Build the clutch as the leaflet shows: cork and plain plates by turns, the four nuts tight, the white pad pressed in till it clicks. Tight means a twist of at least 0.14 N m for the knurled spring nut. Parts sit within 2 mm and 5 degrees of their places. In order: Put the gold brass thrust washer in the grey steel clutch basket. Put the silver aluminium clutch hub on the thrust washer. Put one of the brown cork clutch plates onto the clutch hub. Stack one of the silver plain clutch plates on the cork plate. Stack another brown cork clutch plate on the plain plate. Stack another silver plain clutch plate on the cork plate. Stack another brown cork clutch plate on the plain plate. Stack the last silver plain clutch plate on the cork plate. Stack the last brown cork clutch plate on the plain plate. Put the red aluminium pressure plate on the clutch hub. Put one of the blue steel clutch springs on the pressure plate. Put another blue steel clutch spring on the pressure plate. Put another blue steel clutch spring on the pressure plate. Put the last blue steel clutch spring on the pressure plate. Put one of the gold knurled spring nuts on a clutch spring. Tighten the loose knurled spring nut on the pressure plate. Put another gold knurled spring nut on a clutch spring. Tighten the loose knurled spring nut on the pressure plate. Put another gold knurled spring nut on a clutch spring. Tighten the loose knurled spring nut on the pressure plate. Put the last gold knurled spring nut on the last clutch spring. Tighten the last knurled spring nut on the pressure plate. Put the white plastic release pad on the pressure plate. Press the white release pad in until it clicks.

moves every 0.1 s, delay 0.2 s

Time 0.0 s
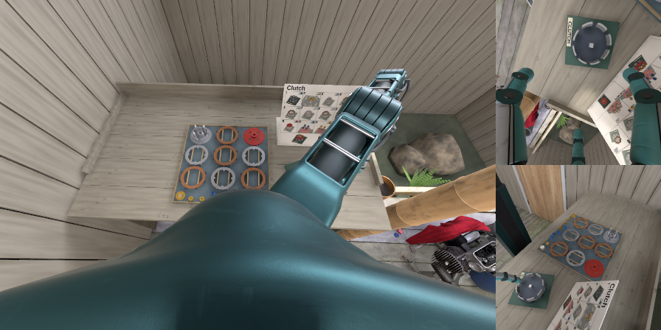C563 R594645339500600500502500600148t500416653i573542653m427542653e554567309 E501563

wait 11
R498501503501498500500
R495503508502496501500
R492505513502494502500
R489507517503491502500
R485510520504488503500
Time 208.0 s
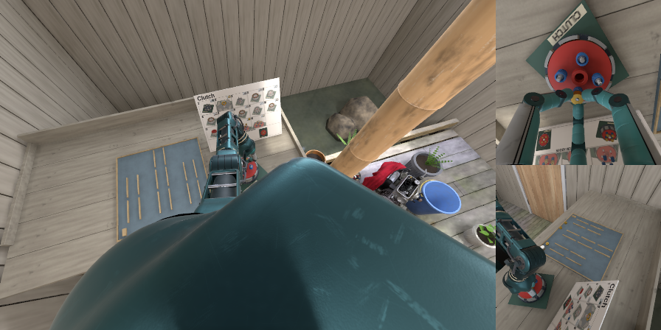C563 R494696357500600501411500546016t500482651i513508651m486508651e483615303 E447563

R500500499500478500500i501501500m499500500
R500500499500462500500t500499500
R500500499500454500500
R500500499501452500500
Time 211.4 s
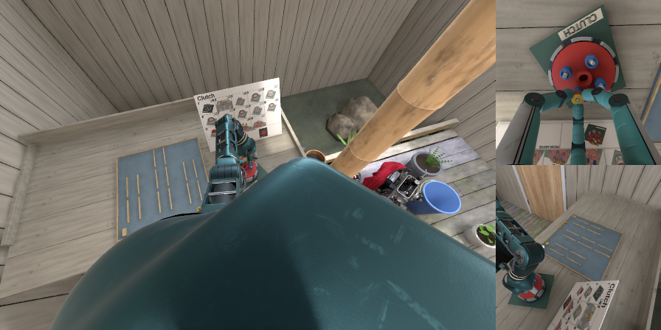C563 R494696357500600500405500532016t500482651i513508651m486508651e483621298 E447563

hold
hold
R500500499500499500500t500503499i496498498m504497498
R500500500500495500500t500501500i499500500m501500500
R500500500500479500500t500499500i501500500m499500500
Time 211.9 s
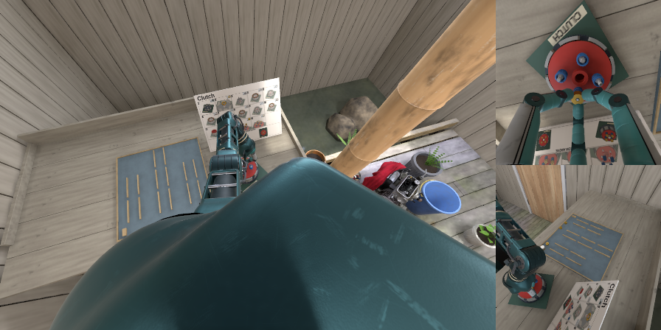C563 R494696357500600500411500546016t500483651i513508651m486508651e483616303 E447563

R500500499500462500500t500498500i501501500m499501500
R500500499500454500500
R500500499500453500500
R500500500500454500500t500501500
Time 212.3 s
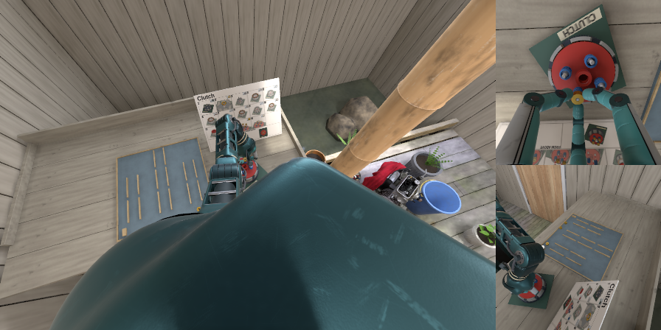C563 R494696357500600500401500517020t500481652i515509652m485509652e483622296 E447563

R500501500501454500500
R500500500501453500500
R500500499501453500500
R500500499500454500500
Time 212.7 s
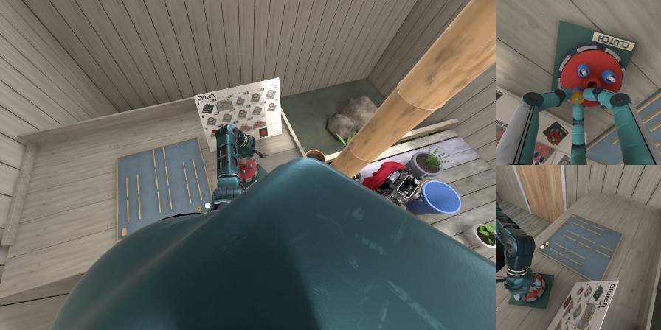C563 R494696357500600500414499450020t500480652i515509651m484509652e484632283 E447563

R501500500500457500500t500501499
R501500500501473500500
R501500500501490500500
R500500500
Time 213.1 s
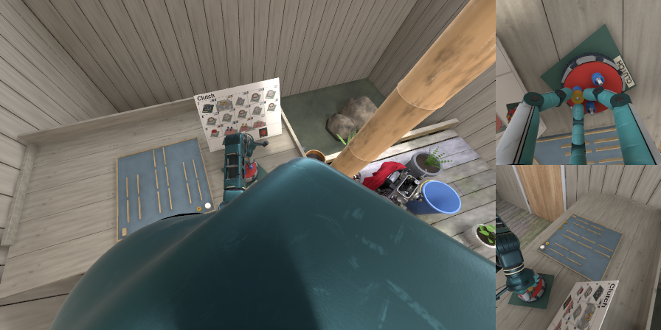C563 R494696357500600499465499406020t500481652i515509651m484509652e488636275 E447563

hold
Rt500500501i499500501m501500501
Rt500502501i502501501m502499501
R500500500500501500500
Rt500499500i499499499m501499499
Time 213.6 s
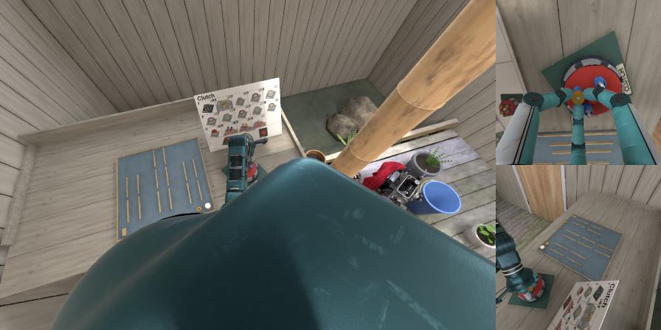C563 R494696357500600500473500404020t500481652i516509652m484509652e488637274 E447563

R500501499500502500500t500502498i494496497m505497497
R500501499500506500500t500503498i493496497m506497497
R500500500500512500500i495497498m505497498
R500500500500524500500t500504499i495497498m505497497
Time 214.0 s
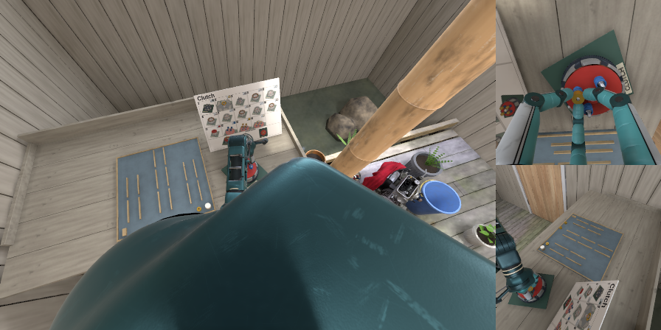C563 R494696357500600500470500405018t500482651i515508651m486508652e488637274 E447563

R500500500500537500500i494496498m506496497
R500500500500543500500t500505498
R499500500499545500500i494496497
R499500500499545500500m507496497
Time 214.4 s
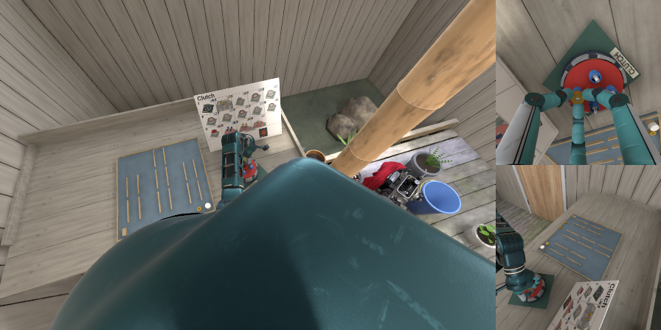C563 R494696357500600501434500425017t500482652i514508652m486508652e486636277 E447563

R500500500500545499500
R500500500500544500500t500506498i493496497m507495496
R500500500500544500500m508495496
R500500500499544500500i493496496
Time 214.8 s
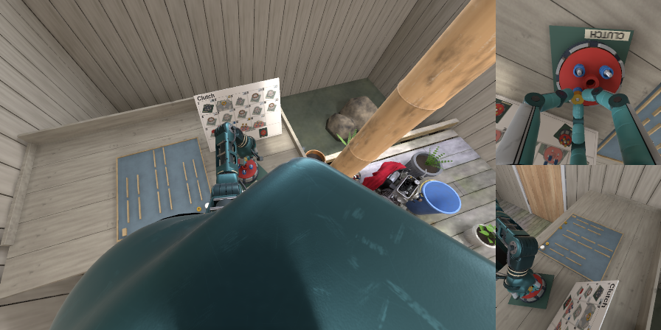C563 R494696357500600501402500483016t500482652i513508651m486508652e483629287 E447563

R500499500499541500500t500506497m508494495
R500499499500526500500
R500499499500510500500i492495496m509494495
Rm508494495
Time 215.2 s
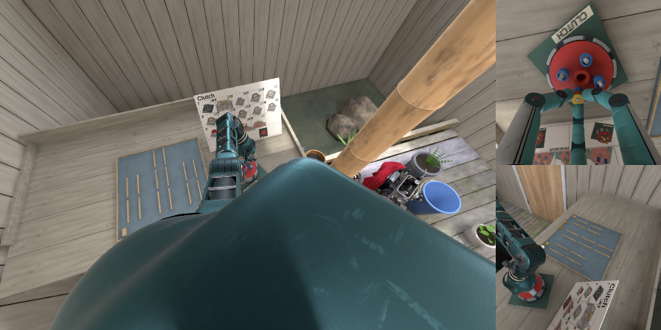C563 R494696357500600500409500542016t500482652i514508651m487508652e483617301 E447563

Rt500507497m509494495
R500500499m509494495
R500500500500499500500t500503499i496497498m505497498
R500500500500498500500t500499500i499500500m501500500
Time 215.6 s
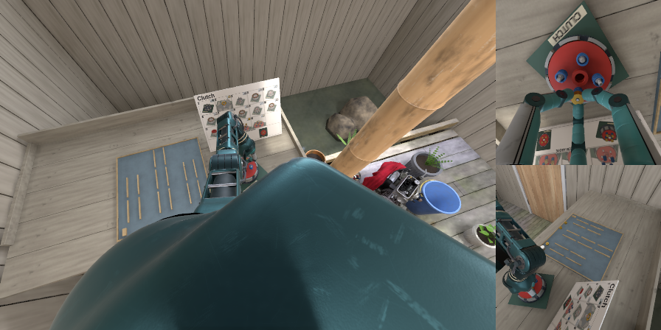C563 R494696357500600500411500546016t500483651i513508651m486508651e483615303 E447563

R500500499500487500500i501500500m499500500
R500500499500470500500t500498500i501501500m499501500
R500500499500458500500
R500500499500454500500
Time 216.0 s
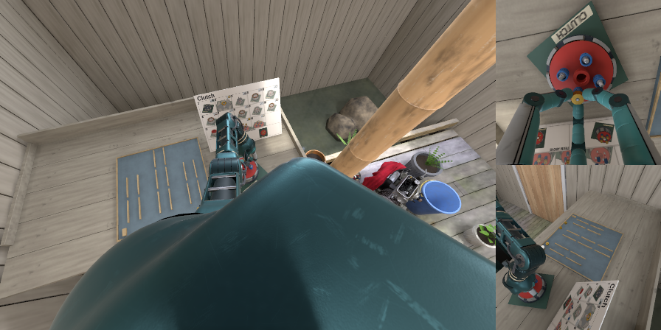C563 R494696357500600500405500532019t500481652i515508652m485509652e483617301 E447563

R500500499500453500500
R500500500500453500500t500501500
R500500500501453500500
R500501500501453500500
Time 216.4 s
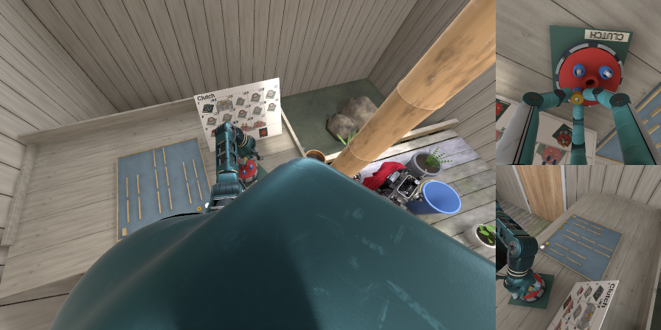C563 R494696357500600499406499465021t500480652i515509652m484509652e483629288 E447563

R501501499501453500500
R500500499500453500500
R501499500501464500500t500501499
R501500501501482500500
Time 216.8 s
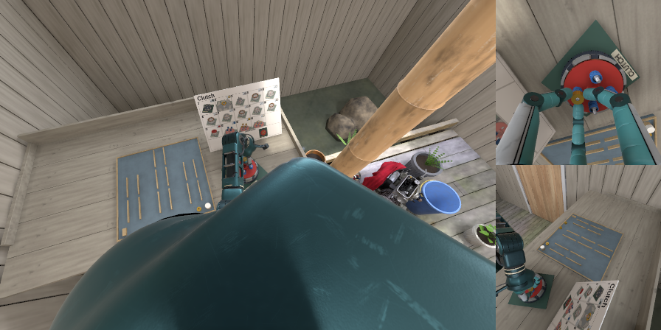C563 R494696357500600500452500412020t500480652i515509652m484509652e487636277 E447563

hold
hold
Ri500500499
Rt500502501i501501500m502499500
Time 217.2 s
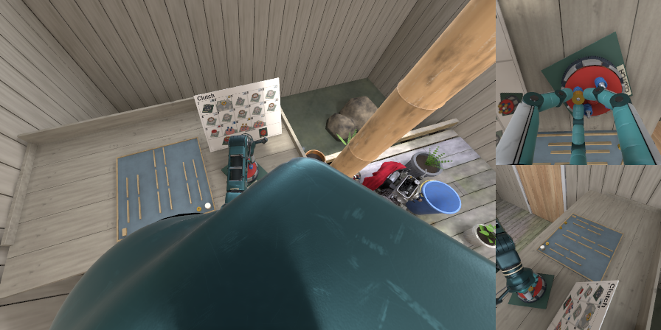C563 R494696357500600501475501403020t500481651i516509652m484509652e488637274 E447563

R500500499i501501501
R500500499500501500500t500498501m500500501
R500500499500502500500t500501499i497498499m504498498
R500500500499504500500t500503498i494497497m506497497
R500500500500507500500i495497498
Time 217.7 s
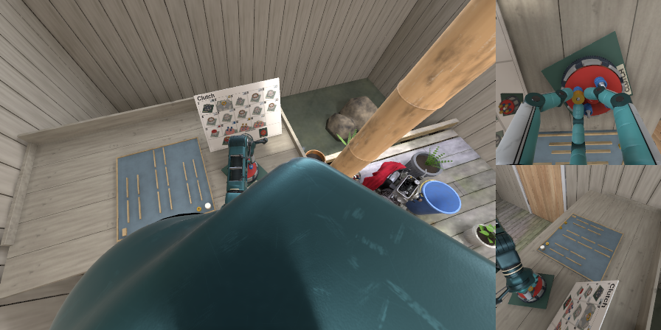C563 R494696357500600501474501404021t500481652i517510652m485509653e488637274 E447563

R500500500500517500500t500504499
R500500500500532500500t500505499i495497498m506497498
R500500500500542500500t500505498i494497497m507496497
R500500500500545500500
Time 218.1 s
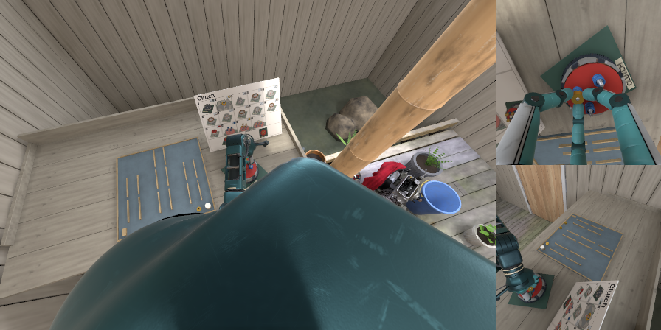C563 R494696357500600500455500411017t500482652i514508651m487508652e488637275 E447563

R500500500500545500500t500505498
R500500500499545499500i495497498
R500500500499545500500
R500499500500545500500
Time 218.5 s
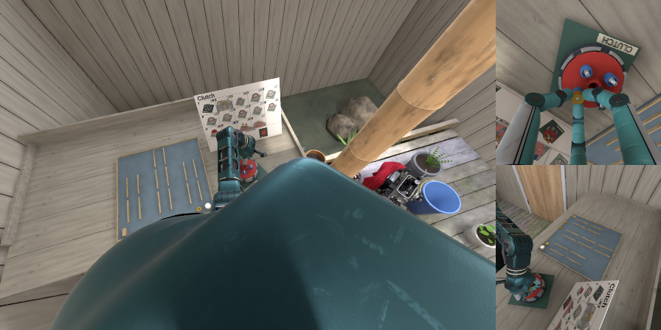C563 R494696357500600501409500458016t500482652i514508651m487508652e485632282 E447563

R500500499500545500500
R500500499499545500500
R500499499499535500500t500506497m507495496
R500499499499517500500m507495496
